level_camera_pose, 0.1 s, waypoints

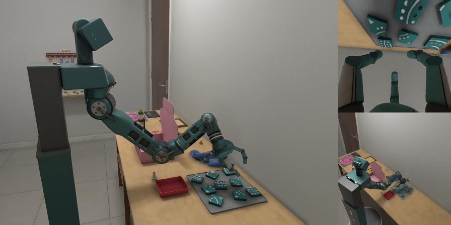R 312 511 851, 62 78 -4, 25 -15 96, 66, tips 0 -41 153, 36 21 153, -36 21 152. Base. Camera 1420, 0 29 96, 100 -2 0
R578628463562578496525485596066t500500500i500500500m500500500 B500500500

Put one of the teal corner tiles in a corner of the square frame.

R583632467564577497532476592065i501500500m500500499
